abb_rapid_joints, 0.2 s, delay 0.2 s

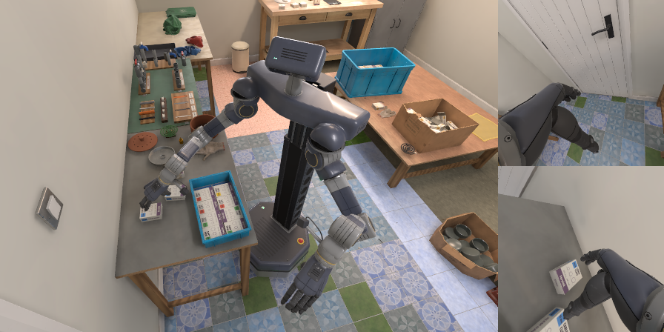R joints 38 50 -65 88 13 -85 26, 585 -245 110, -2 -32 -95, 100 -3 -1, 96, tips 15 -13 123, 24 106 124, 6 106 125, -10 40 66, -22 39 59. L joints 76 58 -43 102 58 -94 13, 463 425 265, 10 -15 -98, -98 -21 -7, 96, tips 15 12 123, 21 -106 124, 4 -106 125, -13 -107 122, -28 -104 102. Torso joints 608. Base. Camera 740 505 1070, -47 -48 -74, -73 68 1
T_ROB_R: MoveAbsJ [37.5,50.2,-65.2,87.9,12.9,-85.0,26.2], vmax, fine, tool0;
T_ROB_R: g_MoveTo 96.0;
T_ROB_R: Set_thumb [15.0,-12.5,122.9];
T_ROB_R: Set_index [23.7,105.9,124.0];
T_ROB_R: Set_middle [6.2,106.2,125.4];
T_ROB_R: Set_ring [-9.7,40.2,66.2];
T_ROB_R: Set_little [-21.7,39.1,59.3];
T_ROB_L: MoveAbsJ [76.5,57.7,-43.1,102.5,57.8,-93.9,12.9], vmax, fine, tool0;
T_ROB_L: g_MoveTo 96.0;
T_ROB_L: Set_thumb [15.1,12.0,123.1];
T_ROB_L: Set_index [21.1,-105.7,124.2];
T_ROB_L: Set_middle [4.0,-106.2,125.3];
T_ROB_L: Set_ring [-12.5,-106.9,121.5];
T_ROB_L: Set_little [-28.1,-104.4,102.2];
Set_torso [608.4];
Set_base [0.0,0.0,0.0];

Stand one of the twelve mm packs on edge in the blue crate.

T_ROB_R: MoveAbsJ [23.8,57.2,-62.6,67.1,7.1,-88.8,38.8], vmax, fine, tool0;
T_ROB_R: Set_thumb [15.0,-13.4,122.3];
T_ROB_R: Set_middle [6.1,106.4,125.4];
T_ROB_R: Set_little [-21.6,39.1,59.4];
T_ROB_L: MoveAbsJ [76.5,57.8,-43.0,102.5,57.9,-94.0,12.9], vmax, fine, tool0;
Set_base [0.2,0.0,0.0];
